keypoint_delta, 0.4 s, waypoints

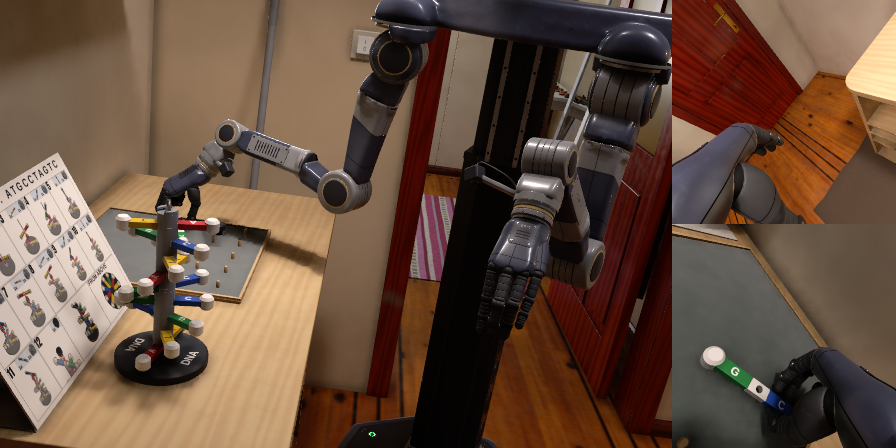R -287 637 1581, -2 100 8, -96 0 -28, 23, tips 15 28 125, 24 65 125, 6 66 125, -10 40 66, -22 39 60. L 291 466 952, 0 100 0, 41 0 91, 96, tips 15 12 123, 21 -106 124, 4 -106 125, -13 -107 122, -28 -104 102. Base. Camera 1417, 4 35 93, 99 -12 0

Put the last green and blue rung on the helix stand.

R500505500496500499505499502t500502500i500498500m500498500r500500500l500499499 L500500500500500500500500500 B500500500
